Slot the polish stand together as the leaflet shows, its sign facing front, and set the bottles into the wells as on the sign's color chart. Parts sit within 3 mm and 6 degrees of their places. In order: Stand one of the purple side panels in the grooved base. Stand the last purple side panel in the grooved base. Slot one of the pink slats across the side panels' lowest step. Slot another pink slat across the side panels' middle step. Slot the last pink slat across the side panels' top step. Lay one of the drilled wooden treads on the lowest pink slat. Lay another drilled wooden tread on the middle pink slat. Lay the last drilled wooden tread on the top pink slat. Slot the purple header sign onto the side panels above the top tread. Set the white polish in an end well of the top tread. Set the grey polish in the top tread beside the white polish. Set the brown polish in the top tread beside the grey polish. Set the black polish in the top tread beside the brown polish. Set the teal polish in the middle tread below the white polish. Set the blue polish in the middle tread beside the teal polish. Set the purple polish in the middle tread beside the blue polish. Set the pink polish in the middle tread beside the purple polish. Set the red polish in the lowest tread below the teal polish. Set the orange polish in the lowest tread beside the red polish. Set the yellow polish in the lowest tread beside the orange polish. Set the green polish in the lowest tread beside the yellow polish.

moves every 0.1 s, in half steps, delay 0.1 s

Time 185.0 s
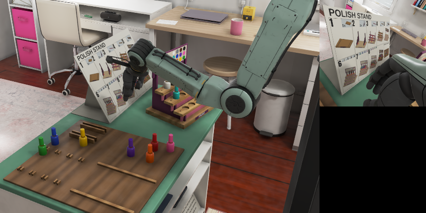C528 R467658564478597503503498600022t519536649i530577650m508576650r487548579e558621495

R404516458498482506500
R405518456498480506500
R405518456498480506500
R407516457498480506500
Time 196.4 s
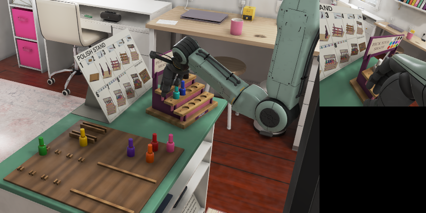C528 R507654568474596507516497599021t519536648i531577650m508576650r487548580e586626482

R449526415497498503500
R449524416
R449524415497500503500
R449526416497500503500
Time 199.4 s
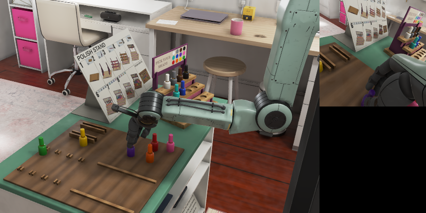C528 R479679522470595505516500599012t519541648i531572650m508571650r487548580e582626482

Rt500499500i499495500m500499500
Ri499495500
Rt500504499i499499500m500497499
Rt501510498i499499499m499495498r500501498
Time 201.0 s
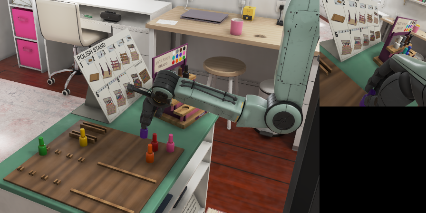C528 R492668538472596505515499599006t520543649i531568650m508568650r487550569e590626480

R561476580503502497500r500501499
R559478580504502495500i499495498
R559478580502502494500
R561476580502502494500
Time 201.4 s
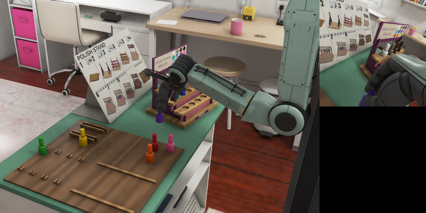C528 R506662555474596506515498599005t519543648i531567650m509568650r487551567e593626478

R564476579504500495500
R565480575504500495500
R565480575504502495500
R564480577504502495500
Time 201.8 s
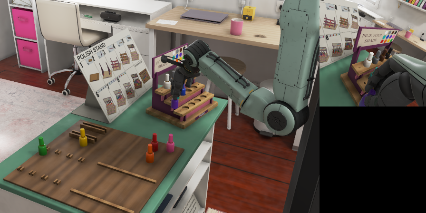C528 R521657573478597507515497599005t520543648i531567650m509568650r487551567e590626477

R561482580
R553488584503502497500
R543490589
R524496584
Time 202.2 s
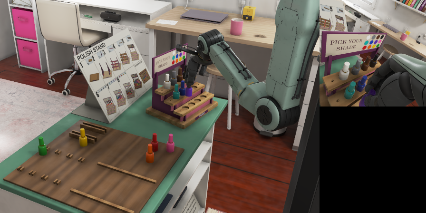C528 R536652593480598508516495599005t520543648i531567650m509568650r487551567e584626487

R503504575
R492512561502500501500
R487516544501500503500
R486520527
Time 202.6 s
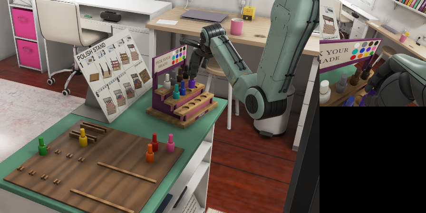C528 R537653608480598508515495599005t520543648i531567650m509568650r487551567e580625496

R491520514
R496512505
R497506501t500510497i499497499m499492496
Rt499508498m499493497
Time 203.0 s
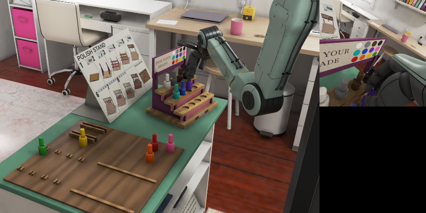C528 R535656612479597508516495599005t520543648i531567650m509568650r487551567e579624499

hold
hold
R499508497502500501500
R499514497
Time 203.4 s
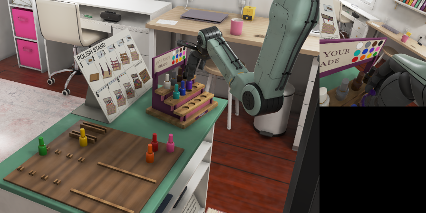C528 R535656612479597509516495599006t519543649i531567650m508568650r487551567e579624499

R498516499502500501500
R499512502
R500512500
R500512500
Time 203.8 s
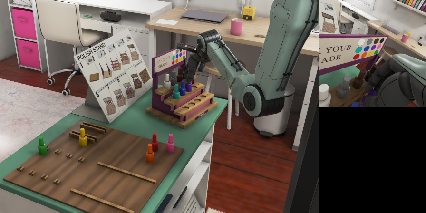C528 R535659612478597510516493599006t519543649i531567650m508568650r487551567e579625498

R500512500
R500510500
hold
hold
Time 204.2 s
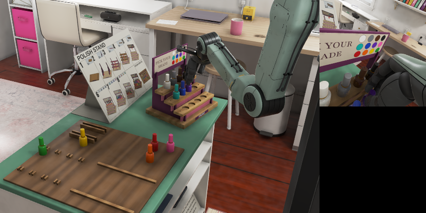C528 R535661612478597510516493599006t519543649i531567650m508568650r487551567e580625497

R500506500t500504499i500499500m500496499
Rt500499500i500499500m500499500
Ri500501500m500501500
Rt500499500
Ri500502500m500502500
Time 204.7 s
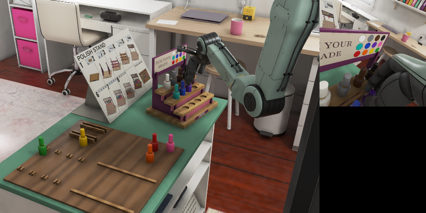C528 R535661612478597510516493599008t519541649i531568650m508569651r487551567e580625497

Rt500499500
Rt500496500i500504500m500504500
hold
Rt500498500r500499501
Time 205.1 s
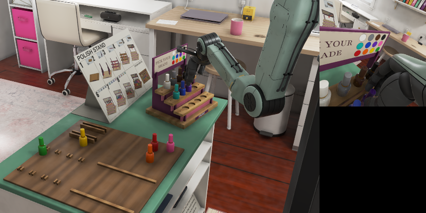C528 R535662612478597510516493599014t519539649i531571650m508572651r487551567e580625497

Rt500501500r500498506
R500494500t500499500i500503500m500502499r500497508
R500480500t500498500i500504500m500503499r500498508
R501470498r500500506
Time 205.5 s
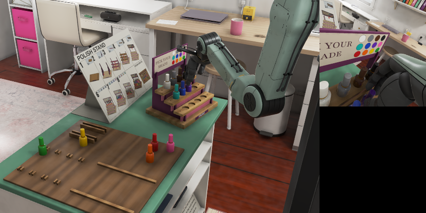C528 R535659612478597510516493599019t519537649i531575650m508575650r487548575e580625498

R501468498r500500504
R497472490
R493482478499504502500
R490492461499508502500r500500501
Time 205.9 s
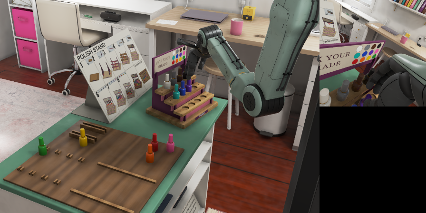C528 R534653610478597510516493598021t519536649i531577650m508577650r487548579e579625498

R488498443497510501500
R483504428497512501500
R477510414499516502500
R475514407499518504500
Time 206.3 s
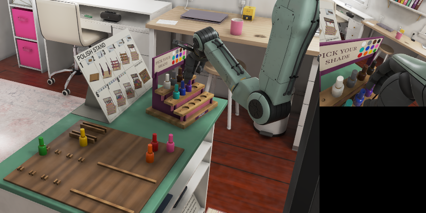C528 R531653596478597512525494597022t519536649i531577650m508577650r487548580e582626490

R475516402497516503500
R475520402497516503500
R475522402497518503500
R475524402497518503500
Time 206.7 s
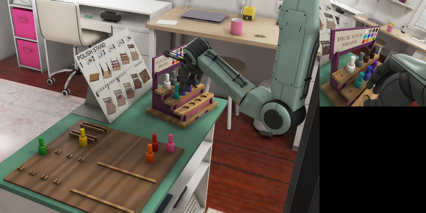C528 R525656575477596515539495592022t519536649i531577650m508577650r487548580e589626479

R472524404497518503500
R473526402497516503500
R475528402496516505500
R475530407496516505500
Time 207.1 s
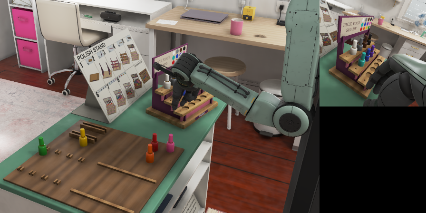C528 R519661550477596518553497585022t519536649i531577650m508577650r487548580e597625477

R477530414497514503500
R482530424495512502500
R485528440495510502500
R490526456497506503500
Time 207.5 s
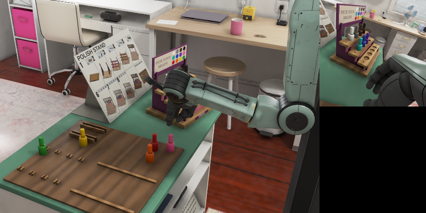C528 R515666535476595520561498580022t519536649i531577650m508577650r487548580e597625479

R495526473497504501500
R496522486
hold
hold
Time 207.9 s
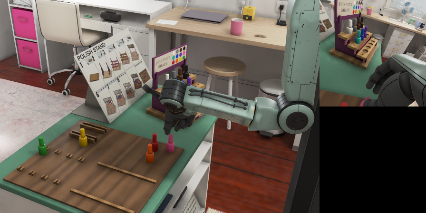C528 R514670529476595520563499578022t519536649i531577650m508577650r487548580e597626480

R500502500
hold
R501510498
R500522500
R500530500
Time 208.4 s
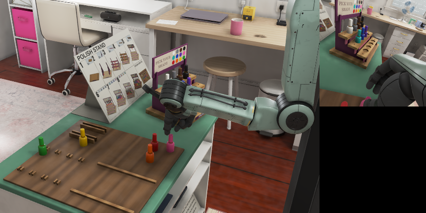C528 R514671529476595520563500578022t519536649i531577650m508577650r487548580e597626480

R500534500
R500532500
R500526500
R500516500
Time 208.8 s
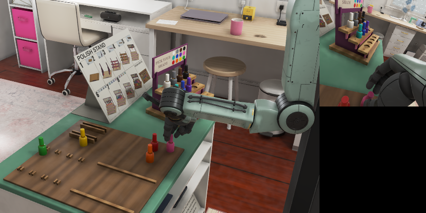C528 R514678529476595520563500578022t519536649i531577650m508577650r487548580e597626480

hold
hold
Rt501503500i500498500m500498500
Rt501506500i500494500m500495500
hold
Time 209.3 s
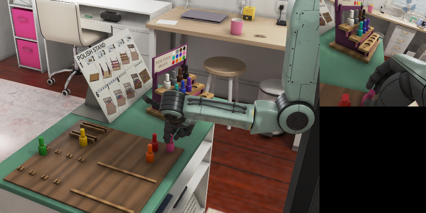C528 R514679529476595520563500578019t519537649i531576650m508576650r487548580e597626480

Rt500505500i500494500m500495500
Rt500505500i500494500m500495500
Rt500505500i500494500m500495500
Rt500502499i499498499m500499499
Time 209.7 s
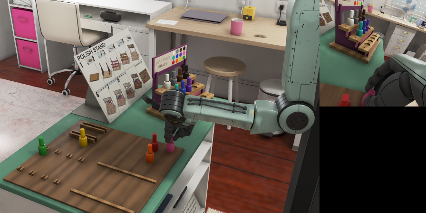C528 R514679529476595520563500578008t520542649i531569651m508570650r487548580e597626480

Rt500507497i499498498m500498498r500500499
Rt501512496i499496498m499496498r500500496
Rt501514496i499494498m499494498
Rr500500496
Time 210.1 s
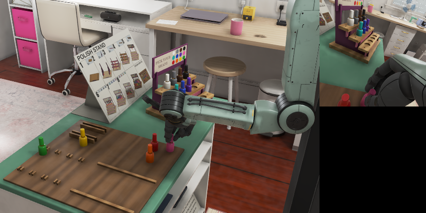C528 R514679529476595520563500578006t519544648i531568650m508570650r487548577e597626480

R501492498i498493498m500493497r500500497
R500484500r500500497
R502480507r500500497
R504478518498498499500r500501497
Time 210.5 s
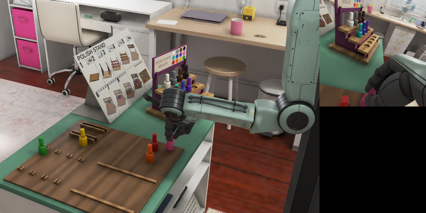C528 R514676530476595520563500578005t519544649i531568650m508570650r487548573e597625480

R508478532499496497500
R512478544499496496500r500501497
R519478562498494493500
R523478574500490494500
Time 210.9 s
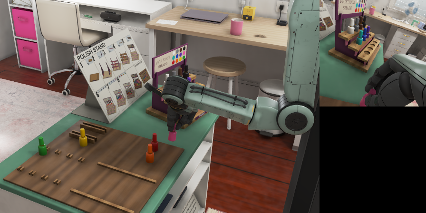C528 R517671538478596517560500580005t519544649i531568650m508570650r487549570e597625479

R528476584500488494500i499494498r500501498
R534474590500488494500
R538474592501488496500
R540474592503486497500r500501500
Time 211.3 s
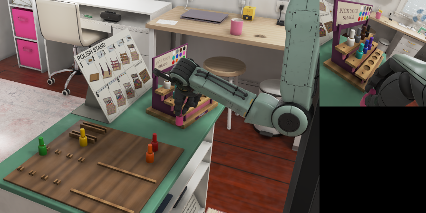C528 R524665557481597513552499585005t519544649i531568650m508570650r487550568e595626477

R542474591503486497500
R545474590503486497500
R548474589503486497500
R550474587503486497500
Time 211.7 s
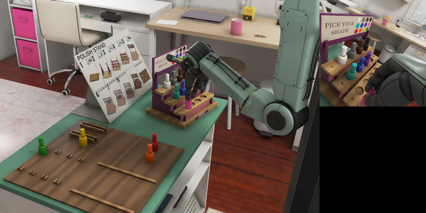C528 R535659579481598511541498591005t519544649i531568650m508570650r487551568e589626478

R546474588503486497500
R541478588503486497500
R533482594503484497500
R522486595503484499500
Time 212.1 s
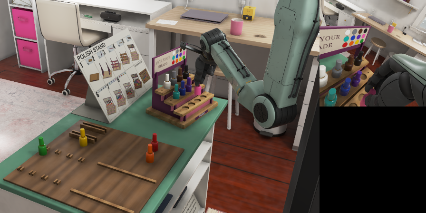C528 R543654597482598510531496595005t519544649i531568650m508570650r487551568e584626485

R506494587504484501500
R495504575504486501500
R489510557504488501500
R486514542503492503500
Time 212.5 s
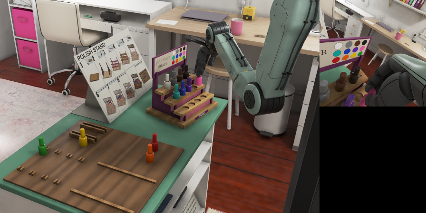C528 R545653615480598508519495598005t519544649i531568650m508570650r487551568e580624500

R486518527501494503500
R491520514
R495514507
R496506501
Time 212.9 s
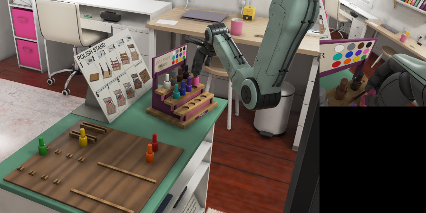C528 R542656620479597508515495599005t519544649i531568650m508570650r487551568e579623505

hold
Rt502511496m499492496
R501504498
R499510497501500503500
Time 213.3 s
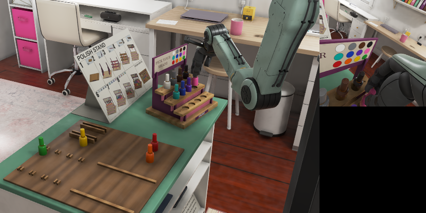C528 R542656620479597508516495599005t519544648i531568650m508570650r487551568e579623505

R499514497501500504500
R499514497
R500514500
R500514500
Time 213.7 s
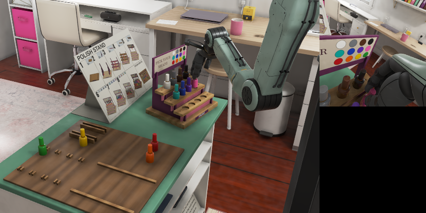C528 R542659620477597509516495599005t520544648i531568650m508570650r487551568e579623504

R500512500
R500510500
R500510500
R500508500
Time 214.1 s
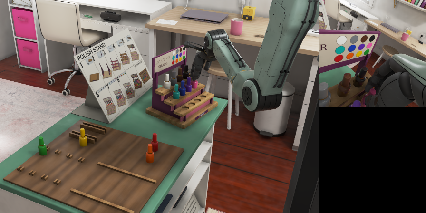C528 R542661620477597508516495599005t520544648i531568650m508570650r487551568e579623504

hold
hold
Rt501506499i499497499m500497499
Rt500501500i500501500m500499500
Rt500499500m500501500
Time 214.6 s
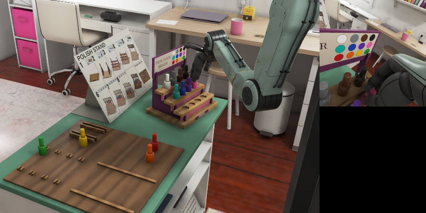C528 R542661620477597509516495599006t520544649i531568650m508570650r487551568e580624503

Ri500501500
R500504500t500499500i500501500m500501500
Ri500501500m500502500
Rt500497500i500503500m500503500
Rm500503500
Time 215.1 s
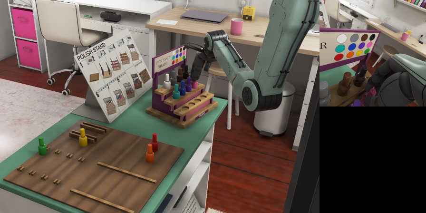C528 R542662620477597508516495599010t519542649i531570650m508572650r487551568e580624503

Rm500501500r500499501
Ri500502500r500498506
R500494500t500497500i500504500m500502500r500497508
R500480500t500496500m500503500r500498508
